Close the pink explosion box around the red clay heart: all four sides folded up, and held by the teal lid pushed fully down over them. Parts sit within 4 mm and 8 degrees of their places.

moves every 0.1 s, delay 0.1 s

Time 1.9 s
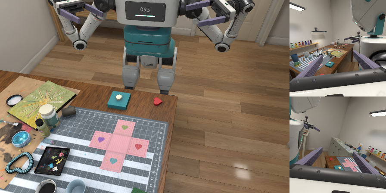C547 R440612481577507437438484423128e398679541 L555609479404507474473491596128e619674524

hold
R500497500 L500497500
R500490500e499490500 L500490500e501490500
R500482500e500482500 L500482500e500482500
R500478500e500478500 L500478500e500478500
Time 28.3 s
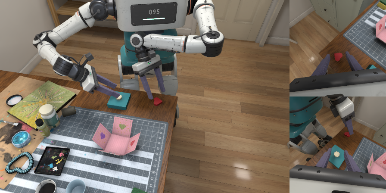C547 R468672422567571521530500405054e381638469 L516678421532586461422500437066e567614429

hold
hold
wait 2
L501505499
L502510498e500497500
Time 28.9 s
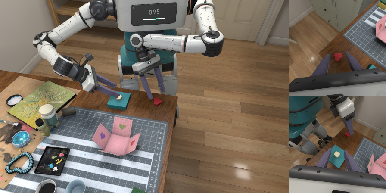C547 R468672422567571521530500405054e381638469 L516678421532587461422500437066e567614429

L502516497500499500500e501492499
L502519497e500492499
L503519496e498496500
Re501503500 L503515496e500496500
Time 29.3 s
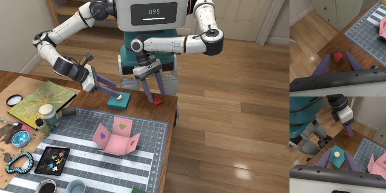C547 R468672422567571521530500405054e382638469 L517684420532586461423500436066e567612429

L502510498e500499500
L501506499e501501500
hold
hold
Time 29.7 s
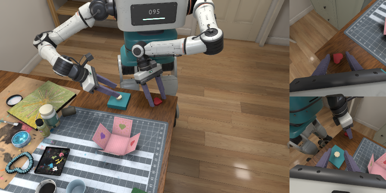C547 R468672422567571521530500405054e382638469 L518689419532586461423500436066e567611429

L500500500500500500471
hold
hold
hold
hold
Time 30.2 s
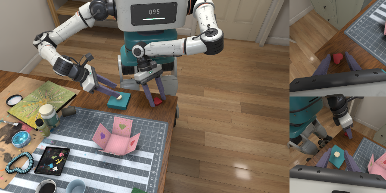C547 R468672422567571521530500405054e382638469 L518689419532586461423500436050e567611429

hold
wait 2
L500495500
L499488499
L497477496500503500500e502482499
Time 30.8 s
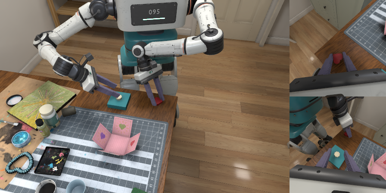C547 R468672422567571521530500405054e382638469 L518689419532587461423500436041e567611429

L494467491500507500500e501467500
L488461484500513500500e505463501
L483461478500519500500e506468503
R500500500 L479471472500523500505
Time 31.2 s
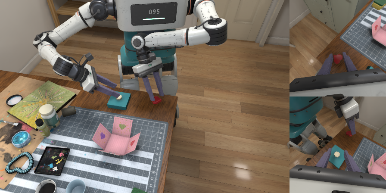C547 R468672422567571521530500405054e382638469 L515676415527587458416500445042e568599429

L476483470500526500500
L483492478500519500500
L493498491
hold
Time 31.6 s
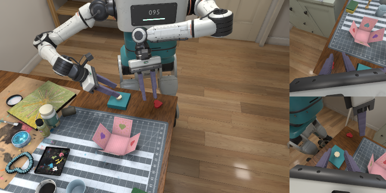C547 R468672422567571521530500405054e382638469 L506667404513587452403501475037e571593429

hold
hold
L502502502500497500529
L505504505500493500500
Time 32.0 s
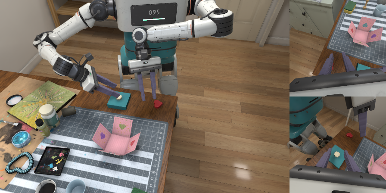C547 R468672422567571521530500405054e382638469 L506667404512587452403500476037e571593429

L508508510500487500500
L511512514500481500500
L513514516500477500500
L515515517500476500500
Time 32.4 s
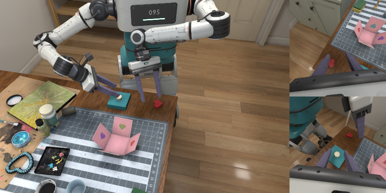C547 R468672422567571521530500405054e382638469 L509670408521587455409500458066e568596429

L515515517500477500500
L512513516500480500500e492504500
L509509512500485500500e492495501
L506505507500490499500e493495501
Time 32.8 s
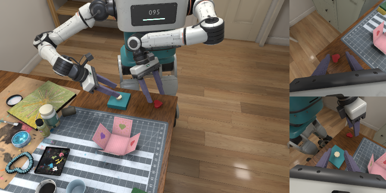C547 R468672422567571521530500405054e382638469 L515677415534587464428500431066e564600429

L503503504e498499500
L500501501500499500500e500499500
L500500500
hold
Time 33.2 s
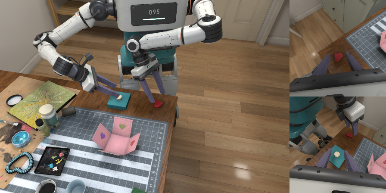C547 R468672422567571521530500405054e382638469 L517678417538586467435500424066e562599429

hold
hold
hold
L500505499
L501510499500499500500
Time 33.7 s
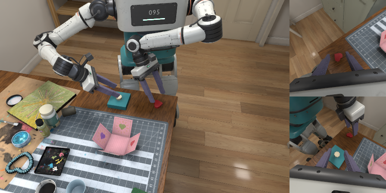C547 R468672422567571521530500405054e382638469 L517678417538586467435500424066e562599429

L501516498
L502520498
L503519498501500501500
L503514497
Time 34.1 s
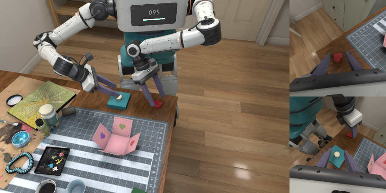C547 R468672422567571521530500405054e382638469 L517683416538586467435500424066e562602429

L503510498500500500500
L501506499
L500503499
hold
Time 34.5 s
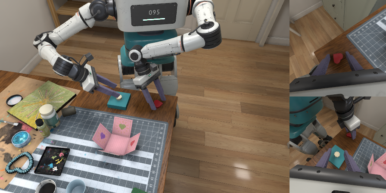C547 R468672422567571521530500405054e382638469 L518689415538587468435500424066e563605429

hold
L500500500500500500471
hold
hold
hold
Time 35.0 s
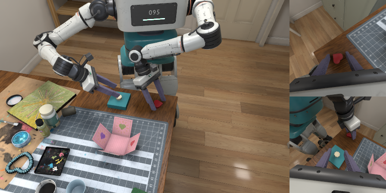C547 R468672422567571521530500405054e382638469 L518689415538587468435500424061e563605429

hold
hold
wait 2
L500495500
L500489500
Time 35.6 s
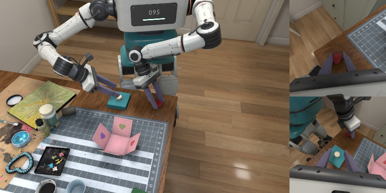C547 R468672422567571521530500405054e382638469 L518689415538587468435500424041e563605429

L497478497500503500500
L494469492500507500500
L489462486500513500500
L484461480500519500500
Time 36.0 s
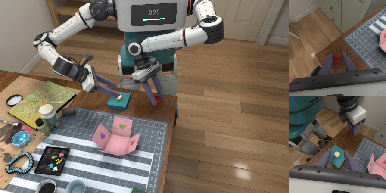C547 R468672422567571521530500405054e382638469 L516679413535587465430500429041e564600429

L481469476500524500500
L479481474500526500500
L477491473499527500500
L477497473499527500500
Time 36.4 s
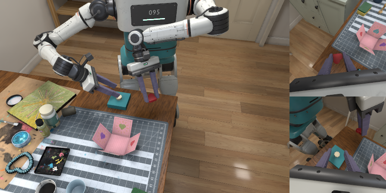C547 R468672422567571521530500405054e382638469 L508667402521587455409500458041e567592430

L477500474500527500500
L477500474500528501500
L477500474499528501500
L477500475500528500500
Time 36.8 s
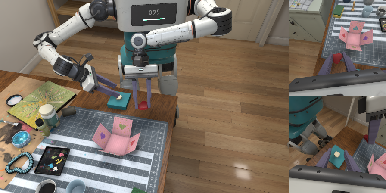C547 R468672422567571521530500405054e382638469 L499667392504587451400500493041e570592430

L476500476500528500500
L476500476499528501500
L477500477499527501500
L478500477500527500500
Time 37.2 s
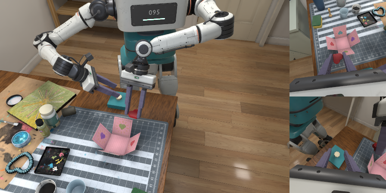C547 R468672422567571521530500405054e382638469 L487667380481587454408500539041e572595429

L477504477500528500500
L477509477499528500500
L479518479499526501500
L481525481500524500500
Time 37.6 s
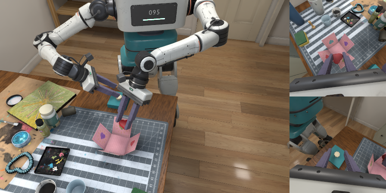C547 R468672422567571521530500405054e382638469 L478670370464587466431500572041e569603428

L486524486499518500500
L491518492499512500500
L496509497499506500500
hold
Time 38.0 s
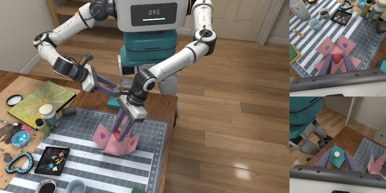C547 R468672422567571521530500405054e382638469 L472678365457587475450500587041e560613429

hold
L500500500
hold
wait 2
R501504500 L499504500
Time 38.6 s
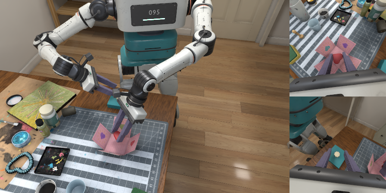C547 R468672422567571521530500405054e382638469 L472679365457587475450500587041e559613429

R502510501 L497509499
R504516501 L496516498
R505519501 L496519497
R506517501 L497518498500499500500
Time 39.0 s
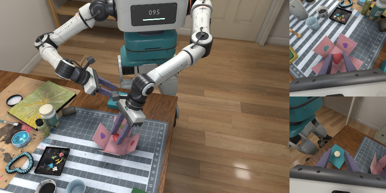C547 R470677423567571521530500405054e382640470 L471684364457587475450500587041e557616430

R506513502 L498513499
R504509502 L500508499
R503505501 L500504500
L500502500
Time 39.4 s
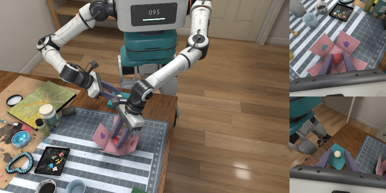C547 R472682423567571521530500405054e384643470 L470689364457587475450500586041e554619431

hold
R500500499
R500501499500500499460 L500502500500500500515
R500501500500500499460
R500500500500500500460
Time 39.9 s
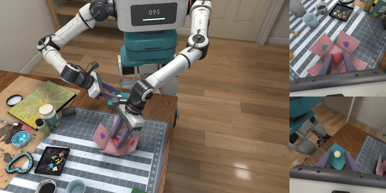C547 R472683423567571521530500405054e384643470 L470689364457587475450500586041e554619431

hold
R500500500500499500467
hold
R500500500
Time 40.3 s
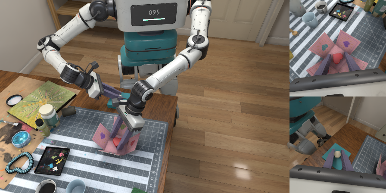C547 R472683423567571521530500405027e384643470 L470689364457587475450500586056e554619431

hold
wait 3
L500496501
L501492501
L503484501
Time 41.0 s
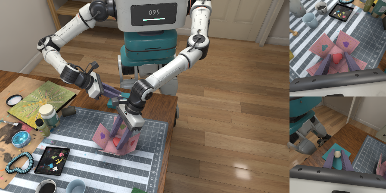C547 R472683423567571521530500405027e384643470 L470688364457587475450500586056e554619431

R500499500 L505475502
R500495500 L506465504
R500490499500501500500 L509460505
R499481495501504501500 L514464508500500502500
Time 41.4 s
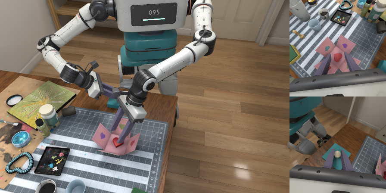C547 R472681423568571521530500405027e384643470 L472676365457587475449500586056e559613429

R498472489503507501500 L520473511499501504540
R496466479505513502500 L530491514496501506540
R494463470506519502500 L537507518494500509540
R493464464507523502500 L540517521495500511540e569515516
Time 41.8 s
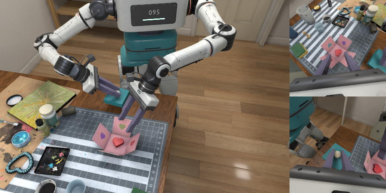C547 R471671418568571516519504402027e383639467 L481667369452583472450501587056e576608429

R492469461508525502500 L537519522495501511536e560517520
R491480460509525501500 L525520516496501508500
R491489460509526501500 L510519507497501505500
R491496460509526500500 L496516498499501503500
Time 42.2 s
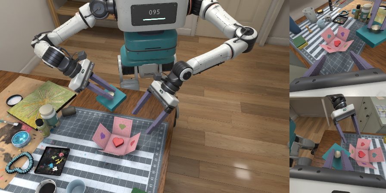C547 R467657400569572498479518404027e383635461 L497675378440572465450500587104e601614436

R491499460508526499500 L489514494
R491500460508526498500 L489510493
R491500460508526497500 L492507496
R491501460507526496500 L496503498
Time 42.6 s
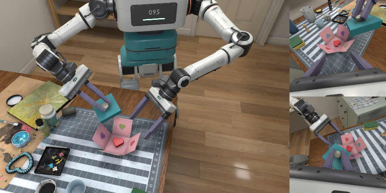C547 R463656382567572481445531422027e385635457 L493681376438571465451499587104e599619436

R491501460507526496500
R491503461507525495500
R490505461506525494500
R490507463505525494500
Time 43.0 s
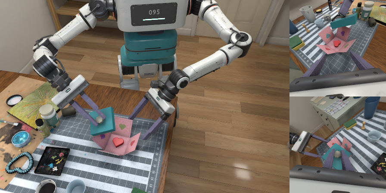C547 R459657367562571467425541448027e388636453 L492681375438571465451500587104e598620435

R491507466504523495500
R494506474503517496500
R496504484502511497500
R498502493
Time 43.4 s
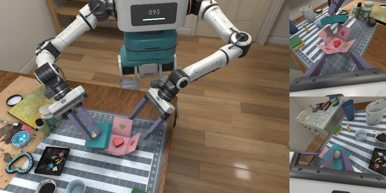C547 R456660352554569452417551479027e391638450 L492681375439571465451500587104e598620435

R499500498
hold
hold
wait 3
R500503501 L498499499
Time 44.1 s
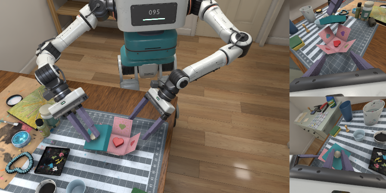C547 R455661351554569451416552481027e392638450 L492681375438571465451500587104e598620435

R499506501 L496499498499499500500
R499510501 L495500497
R500512501500501500500 L494500497
R503509502 L494500497
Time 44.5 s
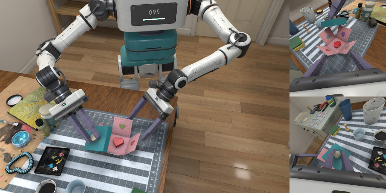C547 R455664351553569451416552481027e391639451 L491681374439571464450500586104e597620435

R505502503 L494500497
R506499503500500502500 L493499496
R507497503499500503500 L493498496
R508496504498499504500 L494497496
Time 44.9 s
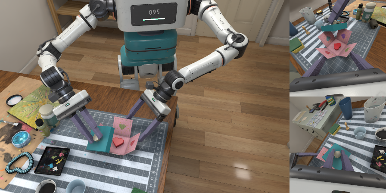C547 R457665352552570450415550482027e391640451 L488681373439571464450500587104e594620434

R508496504497499506500 L494497496
R509497504497500506500 L493497495
R509497505497500506500 L494496494
R509496508496500506500 L494496491
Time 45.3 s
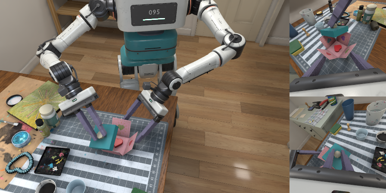C547 R461663354546572447412542479027e392639450 L485679371439571464450500587104e590620433

R508496511495500506500 L494497488
R506498512495500505500 L495499486
R504499512496500504500 L495500486
R503500510498500504500 L497500488
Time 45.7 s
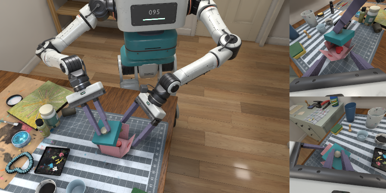C547 R464662359540571442408532477027e391639451 L482679366439571464450500587104e586620431

R503500507499500503500 L498500491
R502501505494500502500
R501503505489501501500
R501504505487502500500
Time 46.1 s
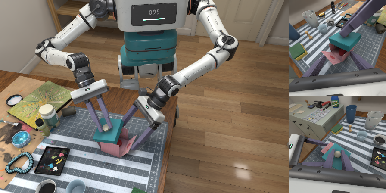C547 R465663362536569437407526475027e390639453 L482679362439571464450500587104e583620431

R502503504488502499500
R503502502493501500500 L498500500
R504500500498500501500 L497499501
R505500498 L496498502
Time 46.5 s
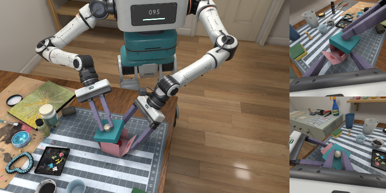C547 R466663363535559427406523474027e387641460 L481678363439570464450500587104e583620431

R504500497501500501500 L496499502
R504500498 L496499502
R504499498500500501500 L497499502
R504499499500500501500 L497499502
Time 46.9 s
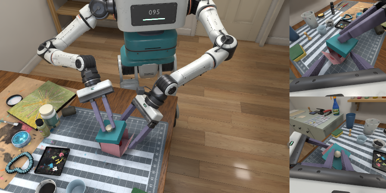C547 R467663362534560427406522474027e389642458 L480678363439571464450500587104e582620431

R504499499500500501500 L496500501
R504500499500500501500 L496500501
R504500499500500501500 L496500501
R504500499501499501500 L496500502
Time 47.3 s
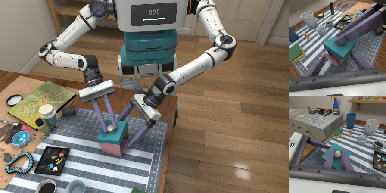C547 R469663361533560427405520474027e391644456 L478678364439571464450500586104e581620431

R503499499 L497500501
R503499499500500501500 L497500501
R503500499 L497500501
R503500499500500501500 L497500501
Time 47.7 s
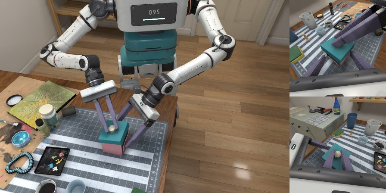C547 R471663361532561428405519474027e392644454 L477678365439571464450500586104e580620430

R502500499 L497500500
hold
R501499500
hold
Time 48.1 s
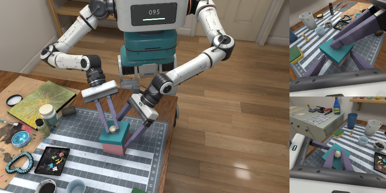C547 R471663361531562428405518474027e393645453 L476678365439571464450500586104e579620430

hold
R501500500
hold
R501500499500500501500
R502500497501500503500
R502501496501500505500
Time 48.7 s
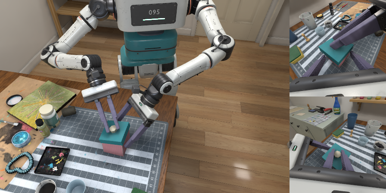C547 R471663360531562428405517474027e394645452 L476678365439571464450500586104e579620430

R502502497502500506500
R502503499502500505500 L500500501
R502504500501499505500 L501500502
R501505500501499504500 L502499502
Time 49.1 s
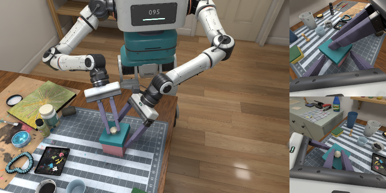C547 R472664359525566429404510475027e398645448 L476678365439571464449500586104e579620430

R500505500501500503500 L504499502
R500505500501500503500 L507498503500500500516
R500505500501500504500 L510497505
R500505500501500504500 L514496508
